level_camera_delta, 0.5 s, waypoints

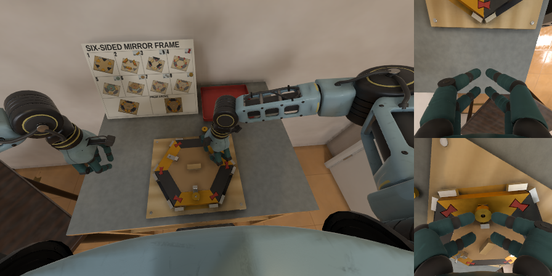R 22 543 267, -13 99 -8, 51 0 -86, 22, tips 18 -19 109, 19 19 110, -19 19 109, -19 -19 109. L -313 447 192, 0 100 0, 10 0 -99, 7, tips 19 12 131, 19 -11 131, -19 -12 131, -19 11 131. Base. Head -5 58. Camera 587, 0 85 53, 100 0 0

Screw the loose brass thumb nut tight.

R497505507500542500482t500503498i500495498m500495497r500505497 L500500500500500500501t500499499i500501499m500500500r500500500 B500500500
